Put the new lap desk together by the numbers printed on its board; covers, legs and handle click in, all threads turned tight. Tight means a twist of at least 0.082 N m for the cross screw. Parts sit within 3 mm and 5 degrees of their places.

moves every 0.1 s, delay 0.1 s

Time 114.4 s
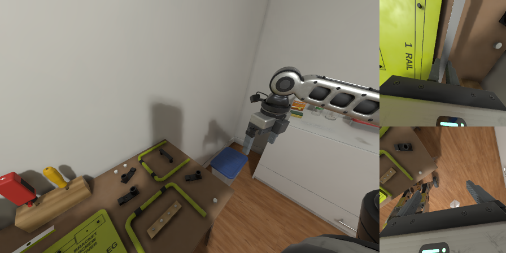C534 R559576330500600500590500543110e616534287 L369629260498600500426499568015e375539197 E474534

L537510494
L518515498
L506511499
hold
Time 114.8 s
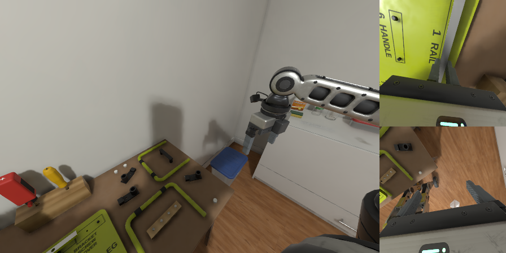C534 R559576330500600500590500543110e616534287 L383633258499600499426500567015e375539198 E474534

L500500500
hold
hold
L500500502500499500500
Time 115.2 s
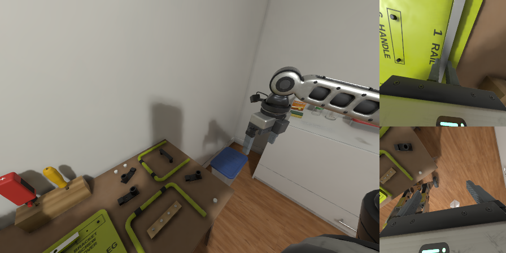C534 R559576330500600500590500543110e616534287 L383634258499600499426500567015e375540199 E474534

L500501502
L500503502
L500504500
L500504500
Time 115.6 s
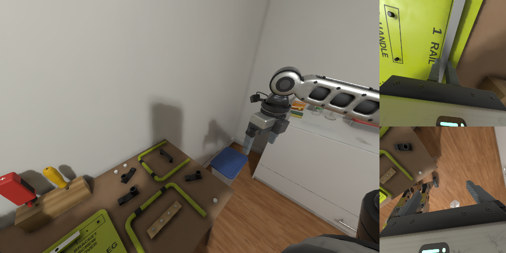C534 R559576330500600500590500543110e616534287 L383635259499600499425500566015e375540200 E475534

L500505499
L499507499
L499500500
hold
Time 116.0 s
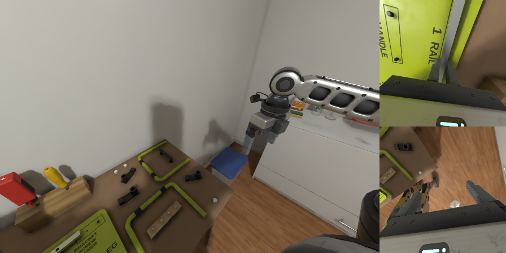C534 R559576330500600500590500543110e616534287 L383635259499600499425500566015e375540200 E474534

hold
hold
hold
hold
L500497499
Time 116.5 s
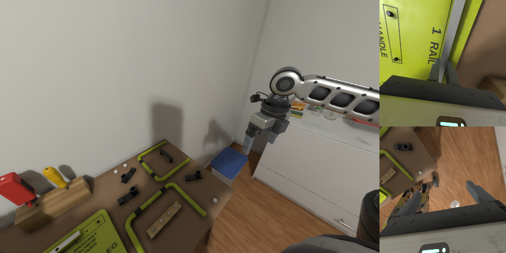C534 R559576330500600500590500543110e616534287 L383635259499600499425500566015e375540200 E475534

L500494499
L500495500
hold
hold
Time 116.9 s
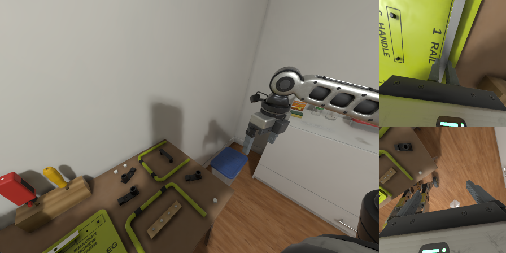C534 R559576330500600500590500543110e616534287 L383634259499600499425500566015e375540199 E475534

hold
L501500500
L501501499
L501503499
L500505500
L500505500
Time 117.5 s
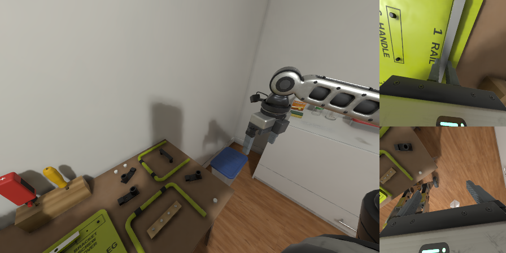C534 R559576330500600500590500543110e616534287 L383635259499600499425500566015e375540199 E474534

L500504500
L500505500
L500505500
hold
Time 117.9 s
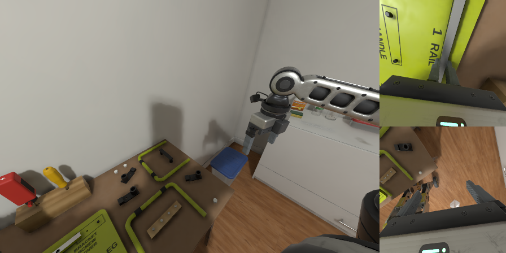C534 R559576330500600500590500543110e616534287 L383637259499600499425500567015e375541200 E475534

hold
L500501500501500500515
hold
L500500500
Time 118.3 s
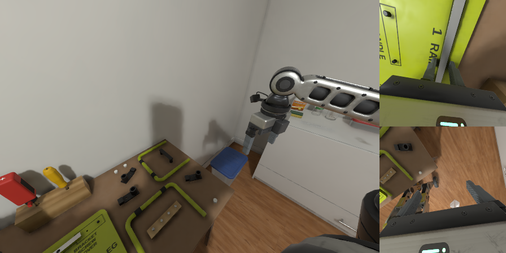C534 R559576330500600500590500543110e616534287 L383637259499600500425499567030e375541200 E475534

hold
L500498500
L500489500
L502480502500498500518
L511477513500488500500
